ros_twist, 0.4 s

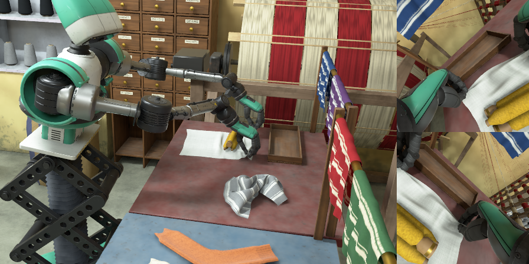R 640 121 824, 7 0 -100, 100 1 7, 0, tips 16 44 122, 20 58 125, 4 59 125, -13 54 122, -28 55 109. L 667 325 844, 7 -1 -100, -98 20 -7, 0, tips 14 -50 120, 21 -56 125, 5 -54 123, -13 -52 122, -28 -54 109. Base. Camera 563 -1357 1513, -7 92 -39, 100 9 3

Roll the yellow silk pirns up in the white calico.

right_twist: {linear: {x: -0.022, y: 0.003, z: 0.044}, angular: {x: 0.01, y: -0.14, z: 0.04}}
right_gripper: {position: 0.000}
right_thumb: {thumb_x: 0.000, thumb_y: 0.000, thumb_z: 0.000}
right_index: {index_x: 0.000, index_y: 0.000, index_z: 0.000}
right_middle: {middle_x: 0.000, middle_y: 0.000, middle_z: 0.000}
right_ring: {ring_x: 0.000, ring_y: 0.000, ring_z: 0.000}
right_little: {little_x: 0.000, little_y: 0.000, little_z: 0.000}
left_twist: {linear: {x: -0.030, y: 0.002, z: 0.038}, angular: {x: -0.05, y: -0.20, z: 0.00}}
left_gripper: {position: 0.000}
left_thumb: {thumb_x: 0.000, thumb_y: 0.000, thumb_z: 0.000}
left_index: {index_x: 0.000, index_y: 0.000, index_z: 0.000}
left_middle: {middle_x: 0.000, middle_y: 0.000, middle_z: 0.000}
left_ring: {ring_x: 0.000, ring_y: 0.000, ring_z: 0.000}
left_little: {little_x: 0.000, little_y: 0.000, little_z: 0.000}
cmd_vel: {linear: {x: 0.000, y: 0.000}, angular: {z: 0.000}}
